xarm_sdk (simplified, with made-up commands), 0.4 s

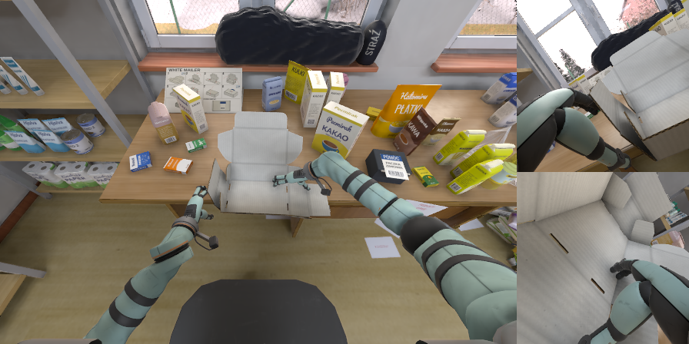R 515 -126 761, 14 -1 -99, 13 99 0, 81, tips 14 -26 94, 17 105 93, 1 105 93. L 393 157 849, 49 -22 -85, -87 -17 -46, 72, tips 13 -2 106, 17 -85 105, 4 -88 105. Base. Head 0 48. Camera 110 1 1397, 60 0 -80, 0 -100 0
right.set_servo_cartesian([514.6, -126.4, 761.3, 179.7, 7.9, 172.4])
right.set_gripper_position(850)
right.move_thumb(14.4, -25.8, 93.9)
right.move_index(17.5, 104.9, 93.4)
right.move_middle(1.3, 104.6, 93.5)
left.set_servo_cartesian([392.5, 157.4, 849.2, -151.4, -15.8, -87.7])
left.set_gripper_position(762)
left.move_thumb(12.8, -1.6, 105.7)
left.move_index(17.2, -85.2, 105.2)
left.move_middle(3.6, -87.9, 104.6)
base.move(0.0, 0.0, 0.0)
head.move(0.1, 48.1)

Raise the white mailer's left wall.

right.set_servo_cartesian([515.1, -128.6, 747.1, 180.9, 7.7, 173.0])
right.move_thumb(13.2, -12.8, 100.6)
right.move_index(17.0, 94.1, 98.6)
right.move_middle(2.9, 101.6, 95.6)
left.set_servo_cartesian([405.6, 131.4, 842.8, -144.9, -19.8, -76.7])
left.set_gripper_position(850)
left.move_thumb(12.8, 13.2, 102.2)
left.move_index(19.2, -103.0, 97.2)
left.move_middle(3.7, -91.9, 103.9)
base.move(0.1, 0.0, 0.0)
